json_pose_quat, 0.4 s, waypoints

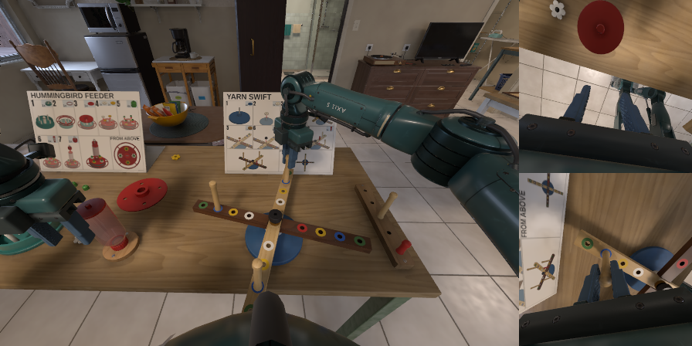R 579 -65 1013, 1 0 -100, -86 -51 -1, 17. L 296 351 1042, 0 0 -100, 10 -100 0, 48. Base. Camera 114 3 1355, 77 3 -64, 4 -100 0
{"right": {"position": [0.579, -0.065, 1.013], "rotation": [0.003, -0.868, 0.496, -0.005], "gripper": 0.017}, "left": {"position": [0.296, 0.351, 1.042], "rotation": [0.002, -0.999, -0.048, -0.001], "gripper": 0.048}, "base": [0.000, 0.000, 0.000]}

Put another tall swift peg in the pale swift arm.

{"right": {"position": [0.579, -0.065, 1.011], "rotation": [0.001, -0.868, 0.496, -0.001], "gripper": 0.036}}
